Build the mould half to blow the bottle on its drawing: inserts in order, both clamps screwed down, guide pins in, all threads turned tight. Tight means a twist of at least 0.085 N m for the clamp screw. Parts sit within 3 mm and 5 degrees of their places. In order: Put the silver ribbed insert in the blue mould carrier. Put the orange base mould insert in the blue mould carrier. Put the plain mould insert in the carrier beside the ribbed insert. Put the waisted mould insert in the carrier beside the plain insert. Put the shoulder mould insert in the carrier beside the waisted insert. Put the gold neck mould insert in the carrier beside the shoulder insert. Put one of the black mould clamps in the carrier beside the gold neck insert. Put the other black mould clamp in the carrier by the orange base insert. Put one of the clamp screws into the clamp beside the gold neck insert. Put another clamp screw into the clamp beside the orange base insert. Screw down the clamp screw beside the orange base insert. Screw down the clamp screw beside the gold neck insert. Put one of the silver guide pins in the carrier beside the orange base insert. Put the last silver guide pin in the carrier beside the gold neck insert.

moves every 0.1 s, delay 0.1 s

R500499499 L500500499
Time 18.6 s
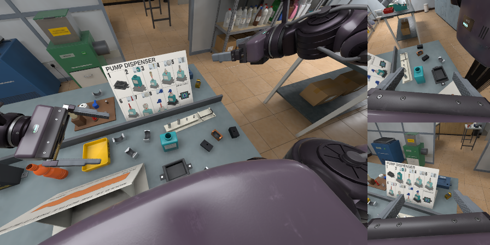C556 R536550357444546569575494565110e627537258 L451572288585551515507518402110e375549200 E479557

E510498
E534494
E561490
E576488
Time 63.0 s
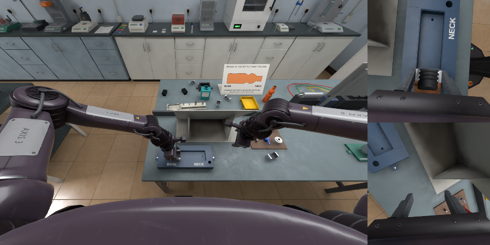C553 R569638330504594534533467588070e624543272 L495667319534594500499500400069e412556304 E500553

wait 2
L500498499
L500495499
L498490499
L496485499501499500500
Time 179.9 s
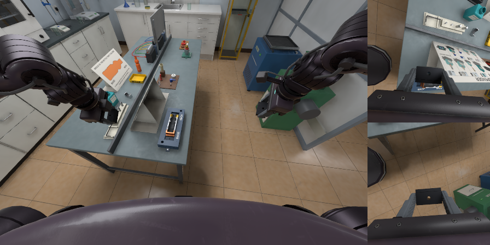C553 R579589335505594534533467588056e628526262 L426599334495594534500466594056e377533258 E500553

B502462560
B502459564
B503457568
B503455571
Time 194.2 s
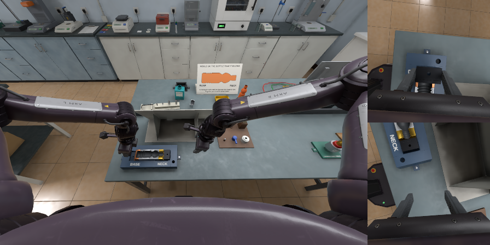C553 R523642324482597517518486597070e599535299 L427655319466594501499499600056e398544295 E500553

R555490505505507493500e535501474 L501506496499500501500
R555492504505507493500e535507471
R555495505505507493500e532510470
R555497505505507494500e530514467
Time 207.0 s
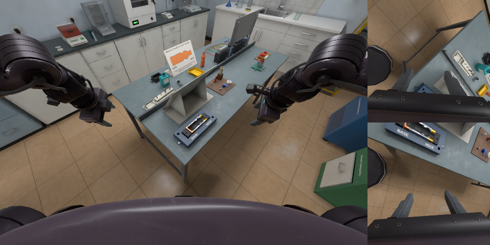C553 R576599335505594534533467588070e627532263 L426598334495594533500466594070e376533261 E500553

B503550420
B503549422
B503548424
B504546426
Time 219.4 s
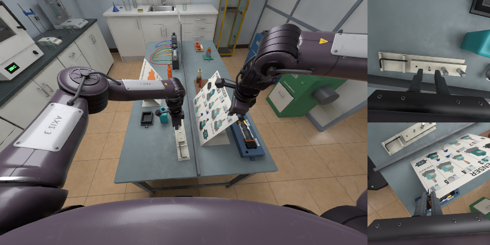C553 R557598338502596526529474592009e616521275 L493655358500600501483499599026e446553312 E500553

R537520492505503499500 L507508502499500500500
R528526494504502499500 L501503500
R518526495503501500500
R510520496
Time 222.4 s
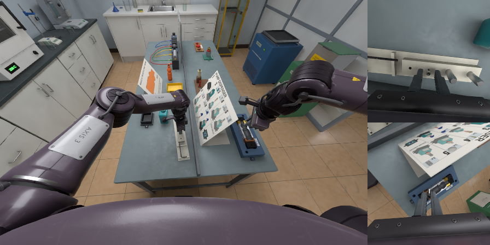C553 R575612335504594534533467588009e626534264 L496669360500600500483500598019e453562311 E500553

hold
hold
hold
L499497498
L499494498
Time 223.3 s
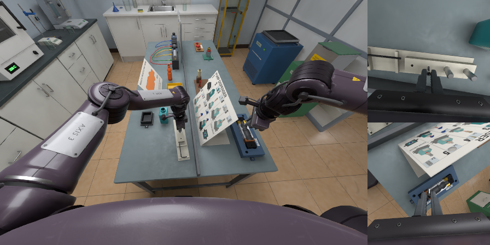C553 R575612335504594534533467588009e626534264 L495661360500600501483499599009e447556312 E500553

L475462489503505500500e464469501
Re499497501 L467461487504507501500e459466497
L462460485505508501500e457468491
R500499498500500500500 L459460483504509502500e455470485
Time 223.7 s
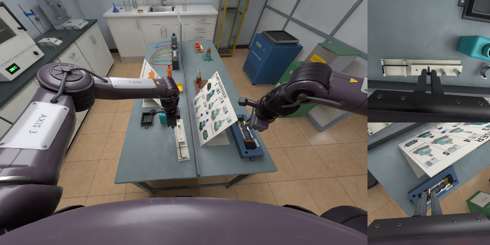C553 R575612335504594534533467588009e626533264 L481644354499600508493492599009e428541310 E500553

L459458484505509502500
L458461483505509502500
L459462484505509502500
L458464484505509503500
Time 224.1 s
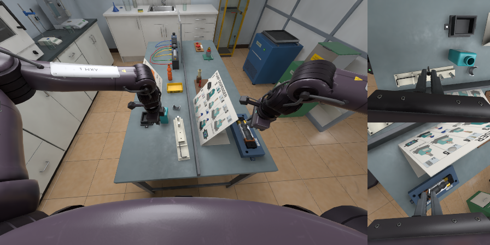C553 R575611335504594534533467588009e626533264 L464626348498599517508483598009e407529299 E500553

L457465484505509503500e463483466
L457466483505509503500e464487462
L456467483505509503500e464494458
L453468482506509504500
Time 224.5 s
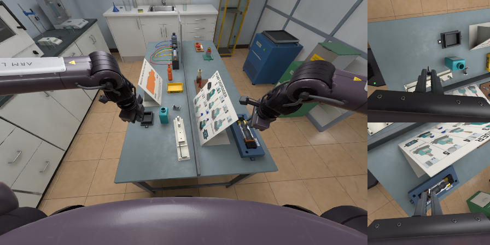C553 R575612335504594534533467588009e626533264 L445611341497597525522476594009e389524280 E500553

L456470483506509504500
L461476485504508504500
L471483489503505503500
L483490493502503502500
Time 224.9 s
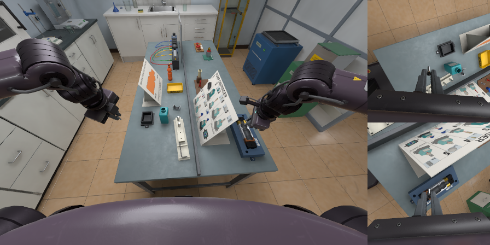C553 R575611336504594534533467588009e627533265 L428600335496594533534470589009e378530262 E500553

L492495497
hold
L500499499
hold
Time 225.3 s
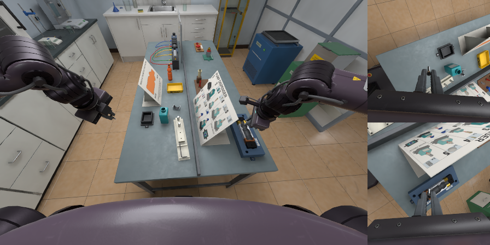C553 R575612335504594534533467588009e626533264 L426599334495594534536470588009e376531260 E500553

hold
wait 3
L501499499
hold
hold
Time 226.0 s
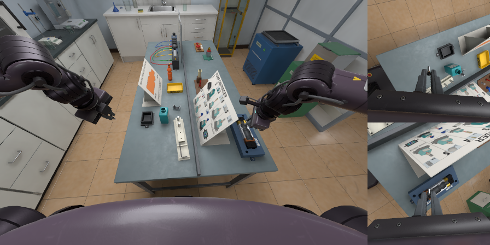C553 R575611336504594534533467588009e627533264 L426599334496594534536470588009e377531260 E500553

L500500499
hold
B500496500
B499491501
B498484501
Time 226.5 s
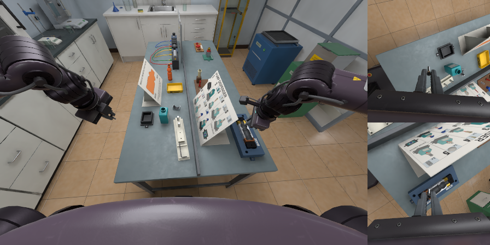C553 R576611335505594534533467588009e628533264 L426599334496594534536470588009e378531260 E500553

B498477501
B497471502
B496466503
B496460503
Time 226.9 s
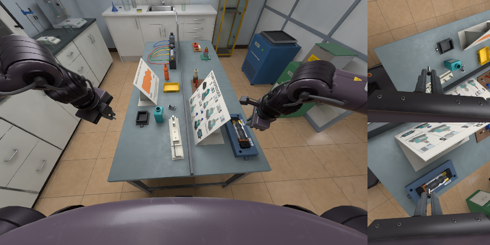C553 R576611335504594534533467588009e627533264 L427599334496594534536470588009e377531260 E500553

B496455503
B495451503
B495447503
B495443504
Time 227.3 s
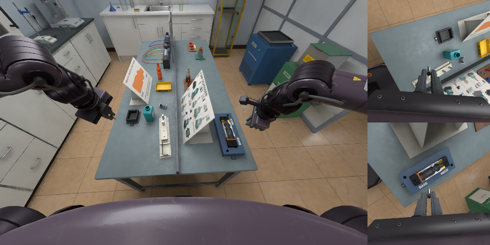C553 R575611335504594534533467588009e627533264 L426599334496594534536470588009e377531260 E500553

R502500499 B494441504
B494439504
B494437504
B494436504
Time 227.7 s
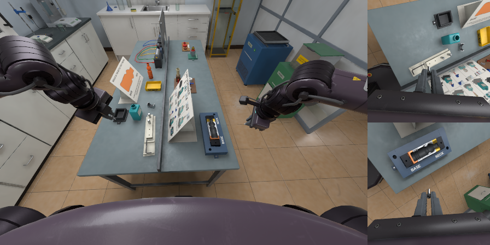C553 R575611336504594534533467588009e627533265 L426599334496594534536470588009e377531260 E500553

B494435504
B494436505
B494439505
B494440504
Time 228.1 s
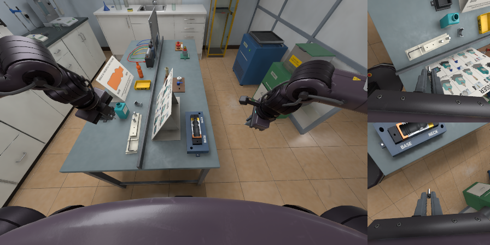C553 R575612336504594534533467588009e626533264 L426599334495594534536470588009e376531260 E500553

B494443503
B494446504
B495449504
B496453503
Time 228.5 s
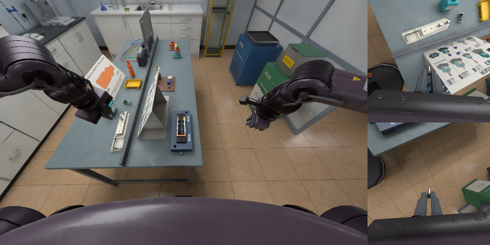C553 R575612336504594534533467588009e626533265 L426599334495594534536470588009e376531260 E500553

B496459502
B496464502
B497470502
B498476502
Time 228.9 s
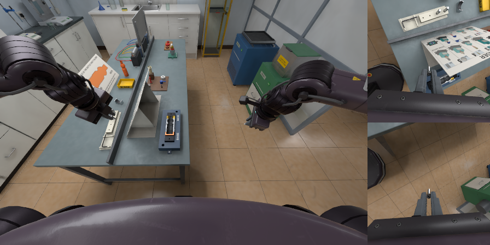C553 R575612336504594534533467588009e626533265 L426599334495594534536470588009e376531260 E500553

B498482502
B499488501
hold
B500498502
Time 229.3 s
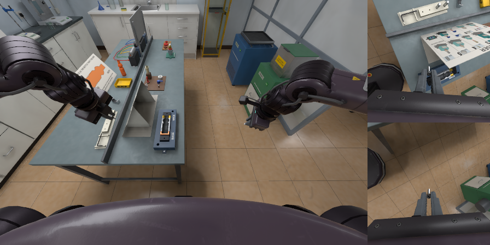C553 R575612336504594534533467588009e625533265 L426599334495594534536470588009e375531260 E500553

B500495508
B500491515
B500486522
B500482528
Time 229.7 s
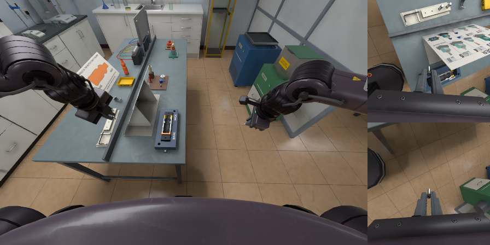C553 R576611336505594534533467588009e628533264 L426599334496594534536470588009e378531260 E500553

B501478534
B501475540
B501471546
B501468552
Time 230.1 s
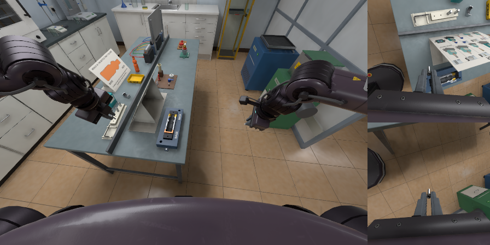C553 R575612336504594534533467588009e627533265 L426599334496594534536470588009e377531260 E500553

B502465557
B502462561
B503459565
B503456569
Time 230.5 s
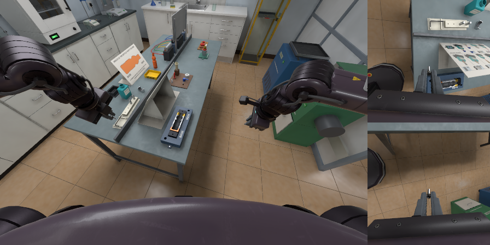C553 R575611336504594534533467588009e627533265 L426599334496594534536470588009e377531261 E500553

B503454573
B503453575
B504452578
B504450580
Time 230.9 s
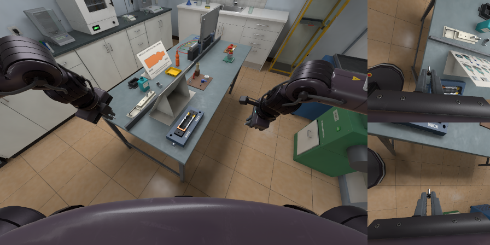C553 R575611336504594534533467588009e627533265 L426599334496594534536470588009e377531261 E500553

B504449581
B504449581
B504449582
B503449582
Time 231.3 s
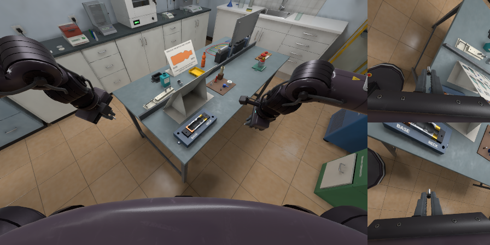C553 R575612336504594534533467588009e626533265 L426599334496594534536470588009e376531261 E500553

B503450581
B504450580
B504451577
B503453575
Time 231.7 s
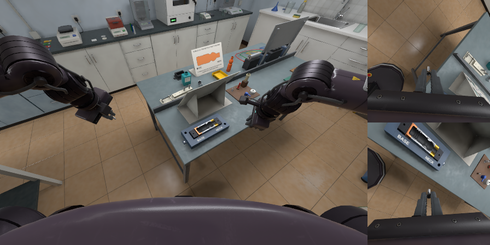C553 R575611336504594534533467588009e627533265 L426599334496594534536470588009e377531261 E500553

B503455572
B503457569
B503460565
B502463560
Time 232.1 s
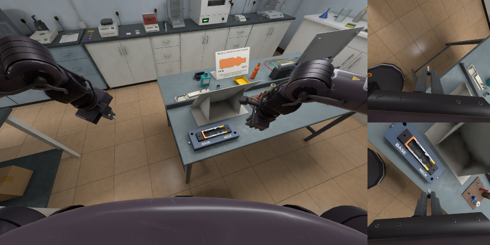C553 R575612336504594534533467588009e626533265 L426599334495594534536470588009e376531261 E500553

B501465555
B501468551
B501472545
B501475539
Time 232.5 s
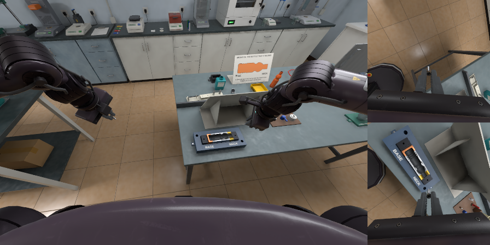C553 R575612336504594534533467588009e626533265 L426599334495594534536470588009e376531260 E500553

B501479533
B501483527
B500488520
B500492514
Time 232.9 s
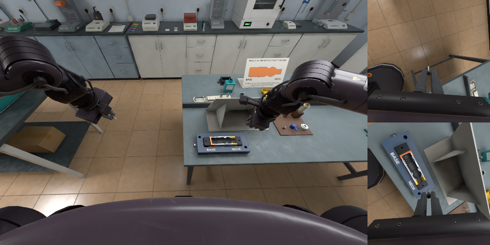C553 R575612336504594534533467588009e626533264 L426599334495594534536470588009e376531260 E500553

B500496507
B500496502
B501489500
B503478500
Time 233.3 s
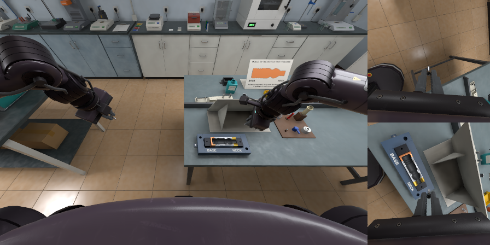C553 R576611336505594534533467588009e628533265 L427599334496594534536470588009e378531260 E500553

B504467500
B505457499
B506450499
B507445500
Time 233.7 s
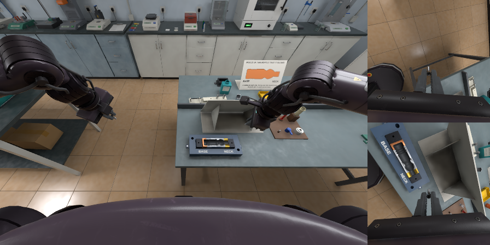C553 R576612336504594534533467588009e627534264 L427599334496594534536470588009e377530261 E500553

B507443500
L498500498501500500500 B506444500
B506448500
L499499498 B506453500
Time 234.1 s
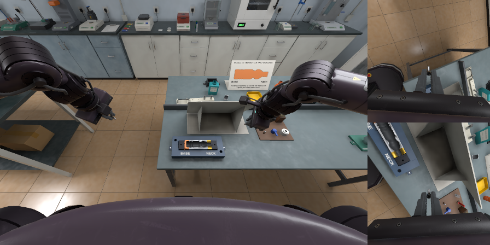C553 R575612336504594534533467588009e626533264 L426599334495594534536470588009e376531260 E500553

L498499499 B505460500
B504469500
B502479500
B501491500
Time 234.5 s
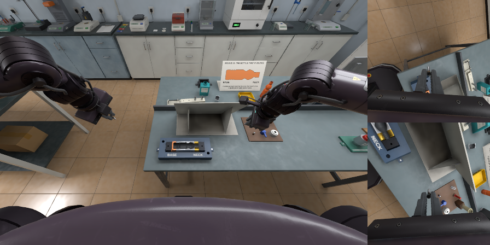C553 R574612335504594534533467588009e625533264 L425599334495594534536470588009e374531259 E500553

hold
hold
hold
hold
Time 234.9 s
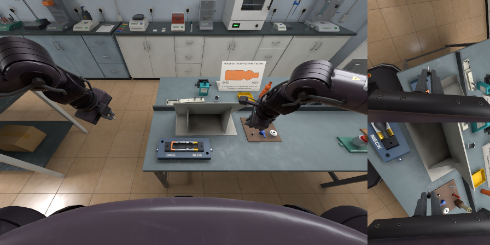C553 R575611336505594534532467588009e628533265 L426599334496594534536469588009e377531260 E500553

hold
hold
hold
hold
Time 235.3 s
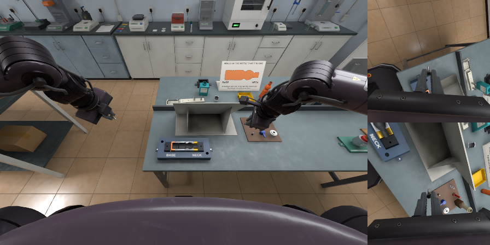C553 R575612336504594534533467588009e626533264 L426599334495594534536470588009e376531260 E500553

R494502498499497499500 L502502499500497499500
R487506498497493498500 L507505499499494498500
R477514498495487497500 L515511498497488496500
R468521497493482496500 L522517498496482493500
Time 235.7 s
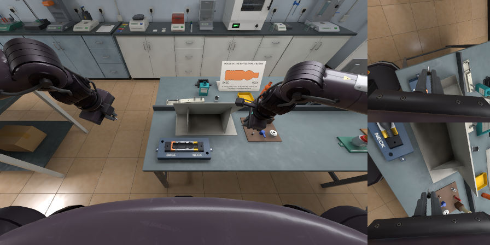C553 R569615336503595530522470593009e623531271 L430602334495595532525470592009e378529265 E500553

R460527496491477495500 L528522499496477492500
R455531496490475495500 L531526498495474491500
R454535495490474496500e459500546 L533529497495473491500e523496535
R455537495491474498500e457506541 L534530497495472492500
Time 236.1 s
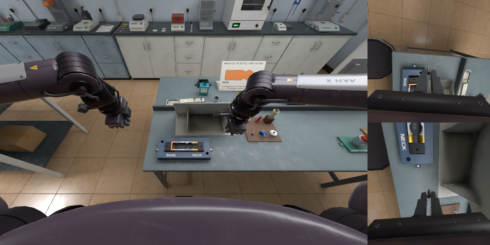C553 R550629334502599516483485597009e608529290 L443614333496597523485477596009e387527278 E500553

R458539495491476499500 L534532497495471493500
R461539495492477499500 L534534497495471494500
R467534496493480500500 L534535497494471494500
R474528496495484501500 L534537497494471495500
